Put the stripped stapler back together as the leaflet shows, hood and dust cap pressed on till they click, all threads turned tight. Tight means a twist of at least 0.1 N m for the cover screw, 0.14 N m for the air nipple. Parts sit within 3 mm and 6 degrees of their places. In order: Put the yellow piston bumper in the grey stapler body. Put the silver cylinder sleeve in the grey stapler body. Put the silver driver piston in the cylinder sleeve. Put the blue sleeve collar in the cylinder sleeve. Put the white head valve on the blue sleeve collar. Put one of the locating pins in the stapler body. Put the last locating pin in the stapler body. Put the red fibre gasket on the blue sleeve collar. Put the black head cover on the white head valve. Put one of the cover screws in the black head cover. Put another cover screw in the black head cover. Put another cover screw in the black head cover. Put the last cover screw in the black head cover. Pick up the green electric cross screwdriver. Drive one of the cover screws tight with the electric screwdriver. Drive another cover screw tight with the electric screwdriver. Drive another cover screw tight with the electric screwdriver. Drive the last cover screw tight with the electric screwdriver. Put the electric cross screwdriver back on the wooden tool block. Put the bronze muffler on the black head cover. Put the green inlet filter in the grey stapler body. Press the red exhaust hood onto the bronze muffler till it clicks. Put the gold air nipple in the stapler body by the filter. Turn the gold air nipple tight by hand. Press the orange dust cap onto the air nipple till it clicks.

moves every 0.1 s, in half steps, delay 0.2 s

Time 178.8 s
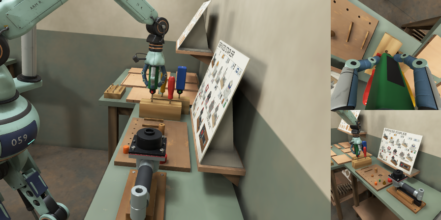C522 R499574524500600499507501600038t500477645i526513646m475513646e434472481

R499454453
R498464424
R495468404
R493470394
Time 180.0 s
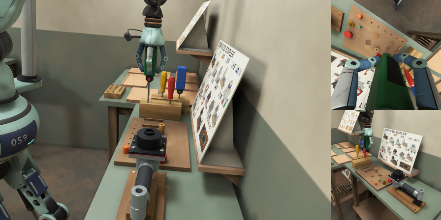C522 R497548473500600500506500600038t500477645i526513646m475513646e418453454

R495482392
R493484394
R493484394
R496486394
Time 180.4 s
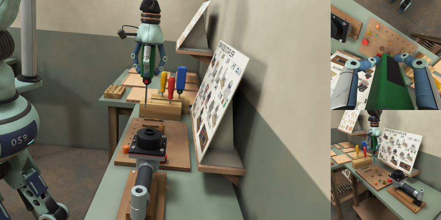C522 R495545449500600500506500600038t500477645i526513646m475513646e414450447

R496488391
R495490392
R495494398
R496502417497500500500
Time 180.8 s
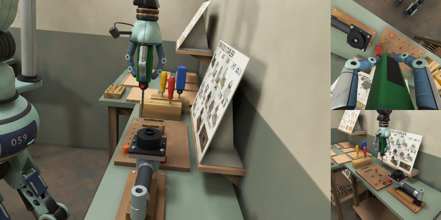C522 R494542425500600500506500600038t500477645i526513646m475513646e413450440

R497512441
R500512469
R500510492
R500506500
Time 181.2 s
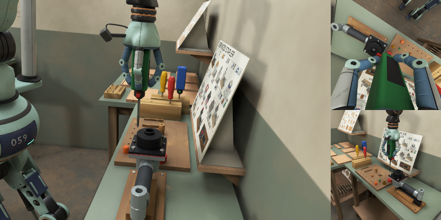C522 R493543406500600499506501600038t500477645i526513646m475513646e415452434

R499502501
hold
hold
hold
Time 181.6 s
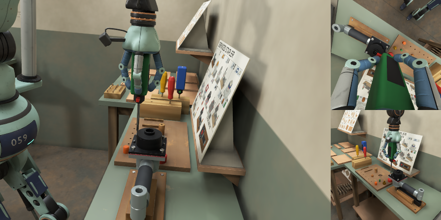C522 R493544405500600499506501600038t500477645i526513646m475513646e415453434

R500502503
R501508504500502500500
R501512504t500524487i465483478m535482477
R501512501500502500500
R500510500500504500500
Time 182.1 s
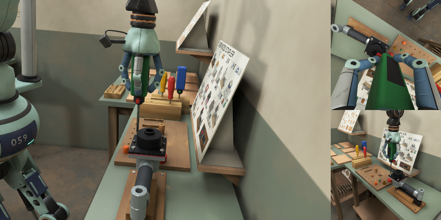C522 R493546406500600499507501600038t500477645i526513646m475513646e416453434

R499512499
R499514499
R500512500499502501500
hold
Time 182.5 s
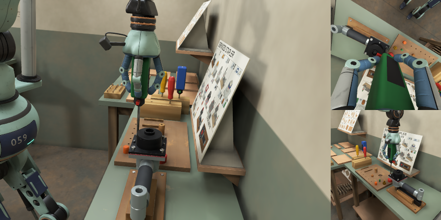C522 R493547406500600499509501600037t500477645i526513645m475513646e416453434

R500512500501502501500
R499512499501504501500
hold
hold
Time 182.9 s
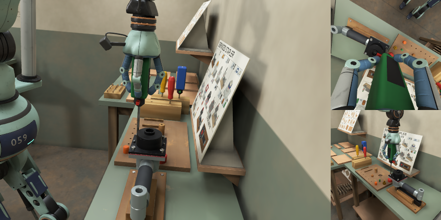C522 R493547406500600499510501599037t500477645i526513645m475513646e416453434

R500512500500502500500
hold
R500512500499502501500
hold
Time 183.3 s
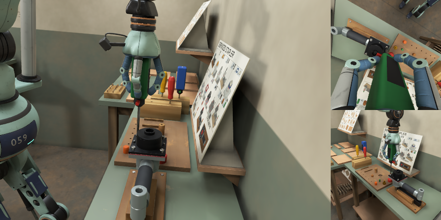C522 R493547406500600499512501599037t500477645i526513645m475513646e416453434

R499512499501504501500
hold
R499510499500502500500
R499512501499502501500
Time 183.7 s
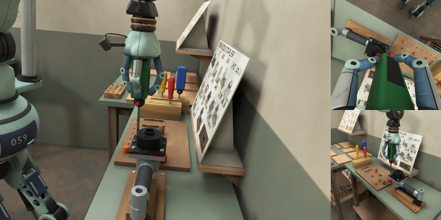C522 R493547406500600499514501599037t500477645i526513645m475513646e417453434

hold
R500512500500502500500
hold
R499512499501502501500
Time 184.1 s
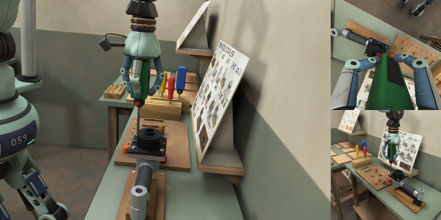C522 R493548406500600498515502599037t500477645i526513645m475513646e416453434

R500512500500504503500
hold
R500512500500502500500
R499512499500502500500
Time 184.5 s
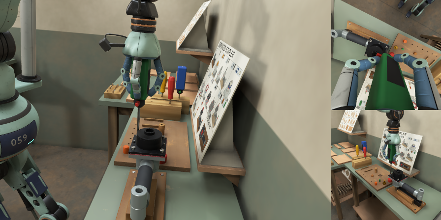C522 R493548406500600498517502599037t500477645i526513645m475513646e417453434

hold
R500512500500502500500
hold
R499512499501504501500
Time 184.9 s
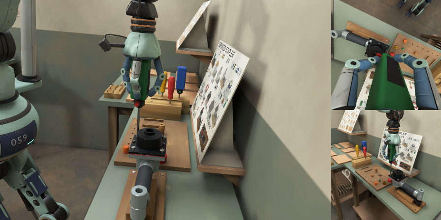C522 R493548406500600498518502598037t500477645i526513645m475513646e417453434

hold
R500512500499502501500
R499512501499502501500
hold
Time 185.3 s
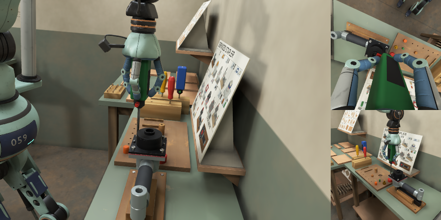C522 R493548406500600499520501598037t500477645i526513645m475513646e417454433

R501498499500500500500
Rt500523488i463485478
Ri461487478m532478478
Ri459490478m529476478
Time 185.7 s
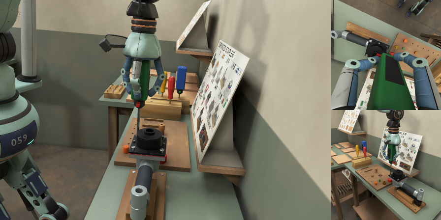C522 R494548406500600498519502598038t500477645i529510645m478516645e417454434

hold
Ri458492477m528474478
R497500500499496501500
R497498500499480501500i457493477m527473478
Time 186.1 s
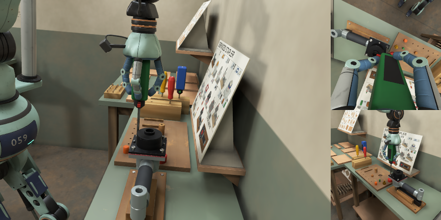C522 R494548406501600499518501598038t500477645i530509645m479517645e417453434

R497496500499470501500
R499494501500468500500
R500494500500468500500
R501492499500470500500t501523488i462488478m533479478
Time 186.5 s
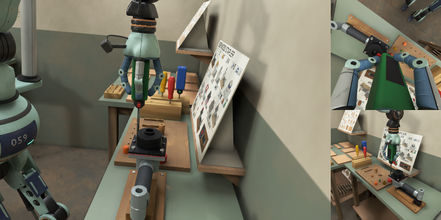C522 R493548406500600498499502600037t500477645i527513646m475513646e416453434

R500490500500472500500
R500490500501476499500t501523488i466484479m537483477
R500494500501484499500
R500492500i468482479m539485476
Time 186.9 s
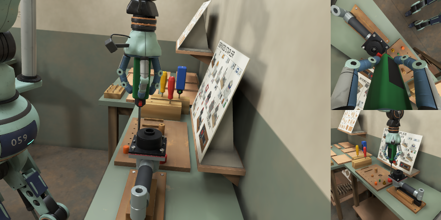C522 R493547406500600498476502597037t500477645i522517645m471509646e416453434

R500472500499502499500
R500448500499510499500
R504426496500516500500
R509412489501518501500i468481479m539486476
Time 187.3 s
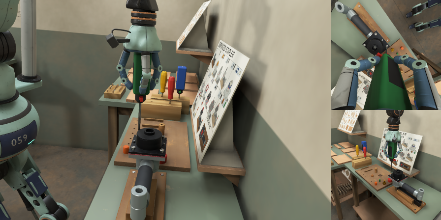C522 R494543406501600498473502596037t500477645i522516645m472510646e415452434

R516416479501518501500
R524438470500516500500
R536472459500514500500
R541512451501514501500i469481479m540487476
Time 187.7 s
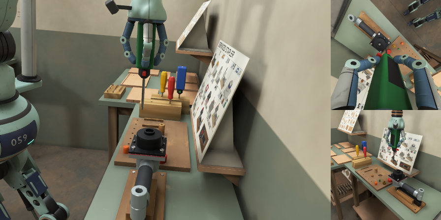C522 R496525402501600499486501599037t500477645i523515645m472510646e414452434

R544546448500518500500
R541566454500518500500
R533572462500518500500
R524570473500516497500
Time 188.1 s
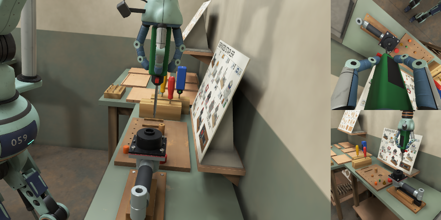C522 R505530392500600499499501600037t500477645i524514645m473511646e424459428

R513554485500510497500i467481479m539486476
R503530494
R500510500
hold
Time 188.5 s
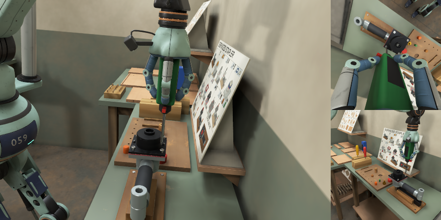C522 R510544386500600500508500600037t500477645i525514645m473512646e431467423

hold
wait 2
R500500500
R501506501500502500500
R503512500
